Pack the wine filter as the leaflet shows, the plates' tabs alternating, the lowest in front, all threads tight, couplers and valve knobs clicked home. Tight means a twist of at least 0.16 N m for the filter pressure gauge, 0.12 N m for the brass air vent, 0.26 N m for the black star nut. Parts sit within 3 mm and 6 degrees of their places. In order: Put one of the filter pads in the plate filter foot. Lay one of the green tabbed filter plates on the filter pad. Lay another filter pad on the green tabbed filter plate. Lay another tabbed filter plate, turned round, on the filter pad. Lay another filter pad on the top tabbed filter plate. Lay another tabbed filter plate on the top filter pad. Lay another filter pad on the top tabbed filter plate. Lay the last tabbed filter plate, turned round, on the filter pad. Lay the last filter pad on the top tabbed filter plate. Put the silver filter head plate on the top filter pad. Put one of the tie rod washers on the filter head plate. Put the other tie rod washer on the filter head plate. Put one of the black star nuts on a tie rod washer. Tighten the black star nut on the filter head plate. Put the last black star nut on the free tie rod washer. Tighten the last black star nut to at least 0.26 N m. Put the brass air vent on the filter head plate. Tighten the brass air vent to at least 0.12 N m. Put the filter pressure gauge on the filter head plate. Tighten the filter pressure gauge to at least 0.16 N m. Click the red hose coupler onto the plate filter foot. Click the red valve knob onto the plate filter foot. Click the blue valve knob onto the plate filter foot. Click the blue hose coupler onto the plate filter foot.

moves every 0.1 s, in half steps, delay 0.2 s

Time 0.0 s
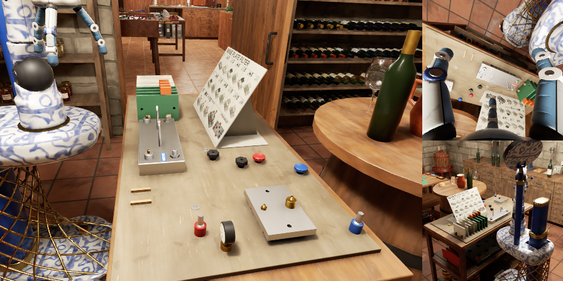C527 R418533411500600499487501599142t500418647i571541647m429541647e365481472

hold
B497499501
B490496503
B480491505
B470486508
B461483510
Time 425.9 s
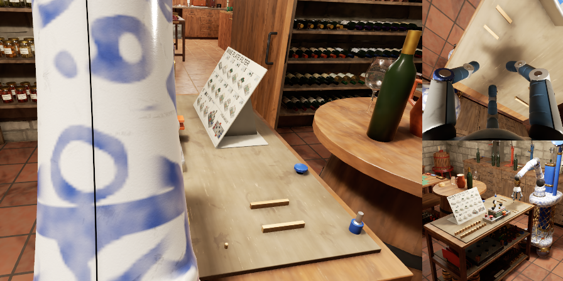C527 R476587379500600502593500537055t500464647i531518647m469518646e482492304

B500439499
B500440500
B500442500
B500446500
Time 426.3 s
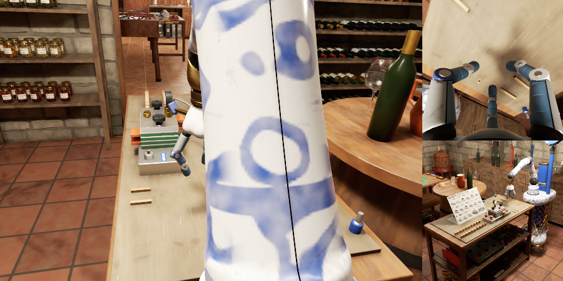C527 R501587384499600502593500537055t500464647i531518647m469518646e506492309

B500452500
B500459500
B500467500
B500476500
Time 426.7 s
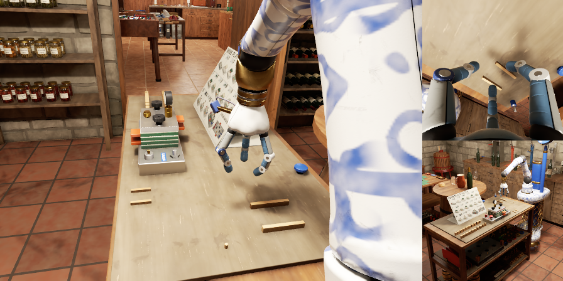C527 R523587389499600502593500537055t500464647i531518647m469518646e528492314

B500486500
hold
hold
hold
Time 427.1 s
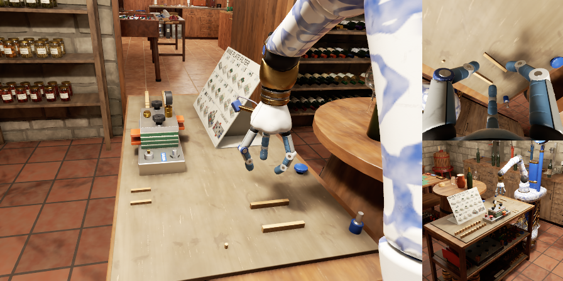C527 R533587391499600502593500537055t500464647i531518647m469518646e539492316

hold
R514504512500502503500
R529510529500506503500
R547518547498506504500
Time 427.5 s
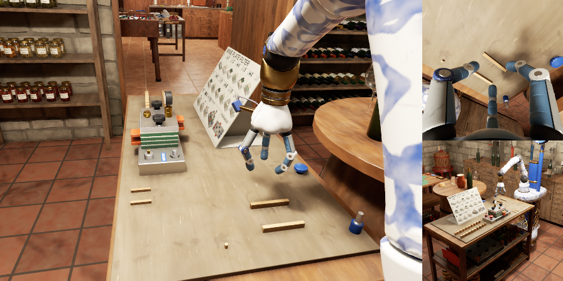C527 R533587391499600502593500537055t500464647i531518647m469518646e539492316

R561522559499504506500
R573526573
R581528579501504504500
R582530584501506502500
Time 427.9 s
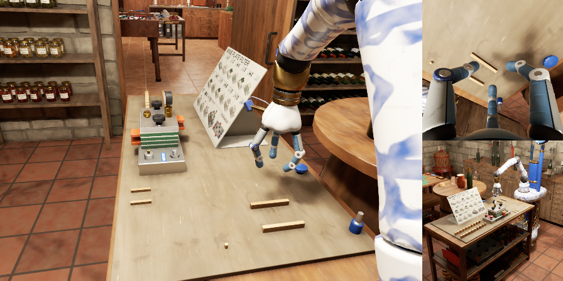C527 R542590400497600500594503534055t500464647i531518647m469518646e542497325

R582530584502506499500
R577528580501508494500
R568524572501508494500
R552520556501508494500
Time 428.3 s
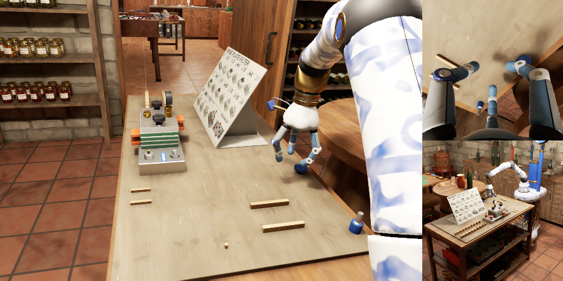C527 R558596417495600500595504531055t500464647i531518647m469518646e549511340

R538516541502506493500
R519520523502504496500
R506524508
R498518501
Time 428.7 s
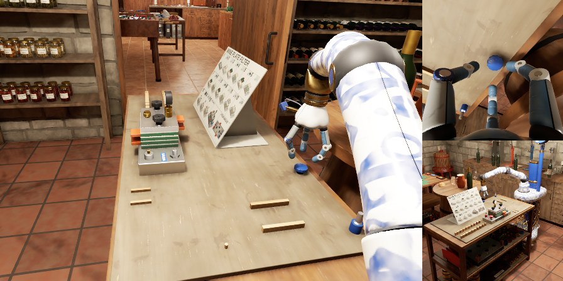C527 R570601429499600499597501526055t500464647i531518647m469518646e554527351

hold
R500500500
hold
hold
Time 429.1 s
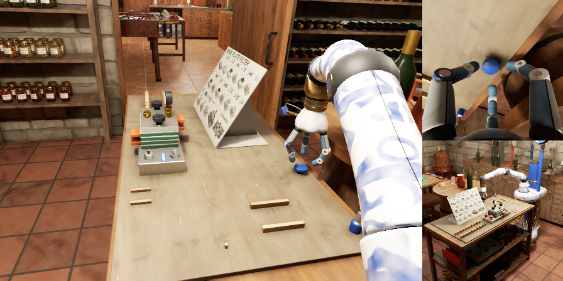C527 R571604430500600500597500525055t500464647i531518647m469518646e554529352

hold
R495516496
R492532496
R493538498
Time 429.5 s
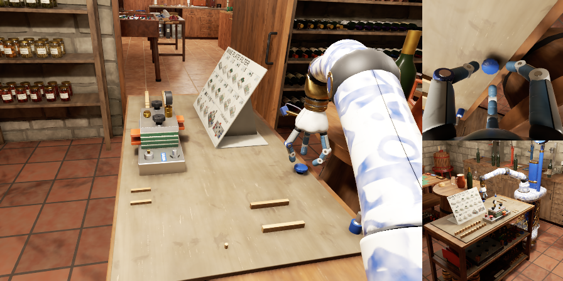C527 R571604430500600500597500525055t500464647i531518647m469518646e555529352

R499532498
R500520497
R500506500502500499500
hold
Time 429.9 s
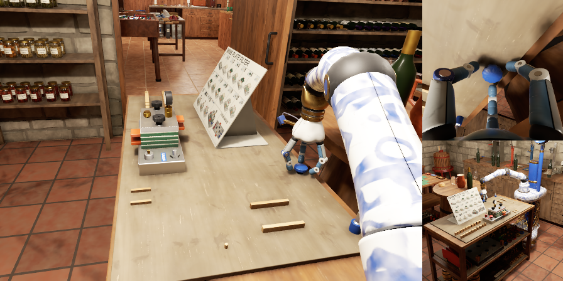C527 R570612430500600500597500525055t500464647i531518647m469518646e554530352

hold
Rt500504500i497498500m502499500
Rt500506500i495497500m504498500
Rt500506500
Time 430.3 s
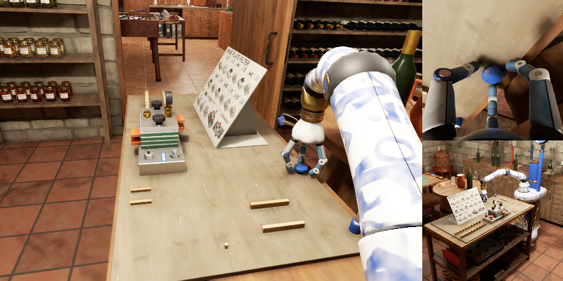C527 R570612430500600500597500525055t500464647i531518647m469518646e553530352

Rt500506500i495497500m504498500
Rt500506500i495497500m504498500
Rt500506500i495497500m504498500
Rt500506500i495497500m504498500
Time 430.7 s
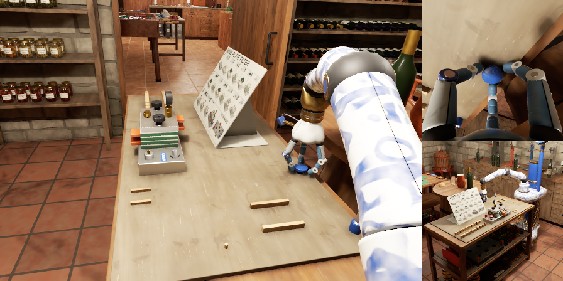C527 R570612430500600500597500525043t500472647i525514647m474515646e553530352

Rt500501500i495497500m500499500
Rt500504498i494497497m505497498
Rt500509496i489494495m510494496
R499498498m511494496
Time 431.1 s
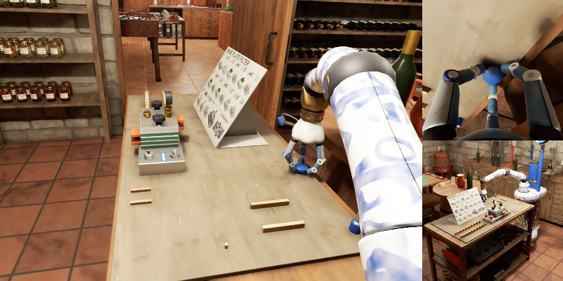C527 R570612430500600500597500525037t500475648i522513648m475514647e553530352

R499486498i491494496
R496474498
R477472492
R455474486
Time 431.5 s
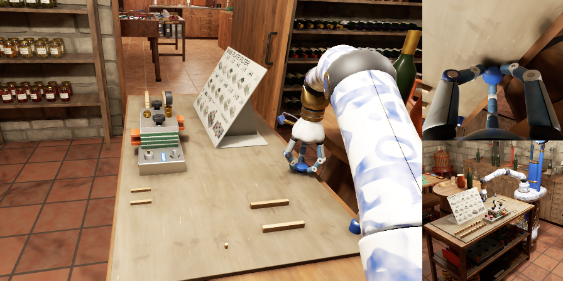C527 R569610430500600500597500525035t500476647i521512647m476514646e553529352

R428470476
R413464470i490494496m511494496
R399460465t500509496i489494495m512493495
R394460464t500511496i488493494m513493495
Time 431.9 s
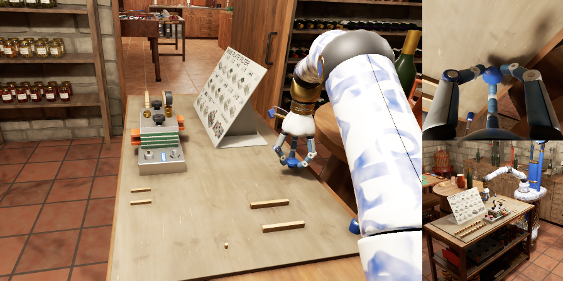C527 R558604426500600501597500525035t500476647i521512647m476514646e548522349

R401462466i487492493m514492494
R416468470t500511496i487492494
R439476478
R458484486
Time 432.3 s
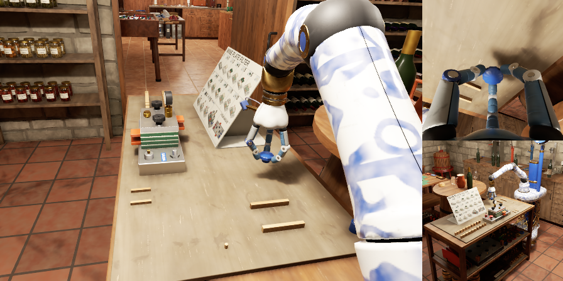C527 R538596419500600501597499525034t500477646i521512646m476514646e538512341

R480492493
hold
hold
hold
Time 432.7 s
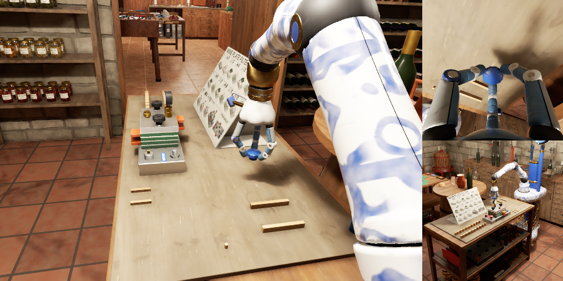C527 R530593416500600501597500525034t500477646i521512646m476514646e534509337

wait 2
B500504500
B500511500
R497498500 B500520500
B500528501
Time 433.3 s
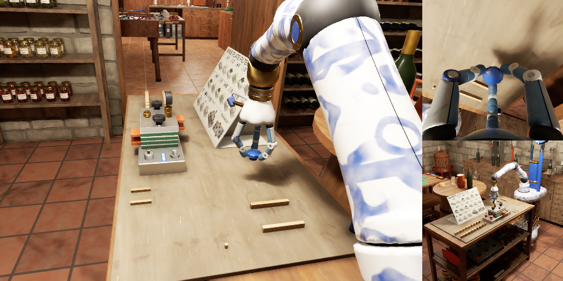C527 R530594416500600500597500525034t500477646i521512646m476514646e533509337

B500535501
B500541501
B499547501
B499552501
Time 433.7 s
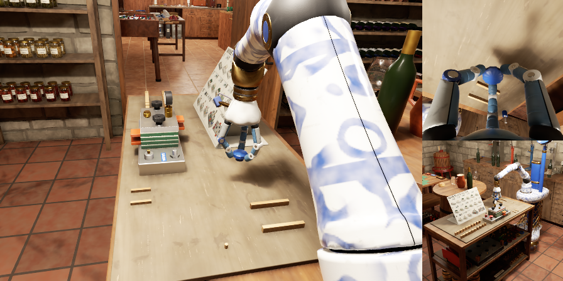C527 R519593413500600500597500525034t500477646i521512646m476514646e523509335

B500555501
B500556501
B500556501
B500556500
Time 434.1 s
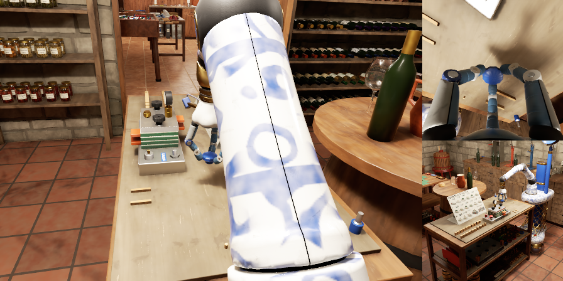C527 R498593409500600500597500525034t500477646i521512646m476514646e502509330

B500553501
B499550501
B499545501
B500539500
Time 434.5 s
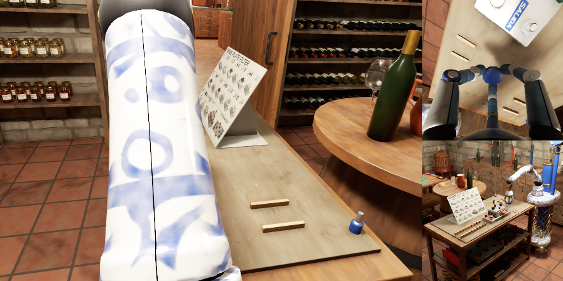C527 R475593404500600500597500525034t500477646i521512646m476514646e479509325

B500531501
B500524500
B500515500
B500507500
